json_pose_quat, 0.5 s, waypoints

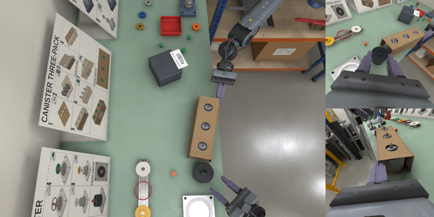R 503 -37 56, 6 94 -34, 99 -9 -8, 1. L 510 305 136, 61 -54 -57, -66 -75 0, 44. Base. Camera 720 333 954, 1 -32 -95, -99 -11 3
{"right": {"position": [0.503, -0.037, 0.056], "rotation": [0.410, -0.619, -0.536, -0.402], "gripper": 0.001}, "left": {"position": [0.510, 0.305, 0.136], "rotation": [0.164, 0.829, -0.314, 0.433], "gripper": 0.044}, "base": [0.000, 0.000, 0.000]}

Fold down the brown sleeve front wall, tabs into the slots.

{"right": {"position": [0.506, -0.036, 0.051], "rotation": [0.390, -0.608, -0.550, -0.419], "gripper": 0.000}, "left": {"position": [0.511, 0.305, 0.136]}}
